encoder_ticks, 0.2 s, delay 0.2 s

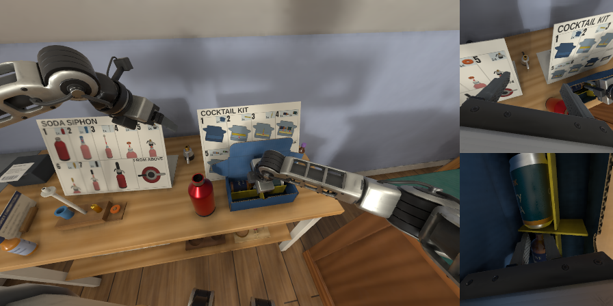R joints 54 25 -82 93 -138 72 143, 469 -52 49, 32 10 -94, -89 -29 -34, 25. L joints 81 72 -72 125 -109 71 40, 462 257 309, 56 -15 -82, -25 -97 0, 95. Torso joints 452. Base. Camera 120 9 567, 69 8 -72, 11 -99 0
2666,2333,1113,3108,474,2862,3673,25,2965,2872,1226,3471,807,2857,2503,95,452,0,0,2048

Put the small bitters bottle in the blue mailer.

2668,2335,1115,3111,480,2866,3670,34,2965,2873,1226,3471,807,2857,2503,95,452,0,0,2048
